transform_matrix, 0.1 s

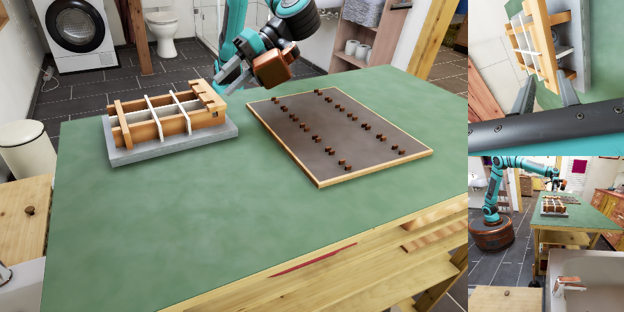R 954 59 965, 37 -73 -58, -27 52 -81, 34. Base. Camera 1592 115 1253, -79 -4 -62, -5 100 0
matrix: -0.890 -0.267 0.369 0.954 -0.455 0.516 -0.726 0.059 0.003 -0.814 -0.581 0.965; gripper: 0.034
base: 0.000 0.000 0.000

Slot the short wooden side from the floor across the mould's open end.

matrix: -0.891 -0.266 0.369 0.954 -0.455 0.515 -0.726 0.059 0.003 -0.815 -0.580 0.962
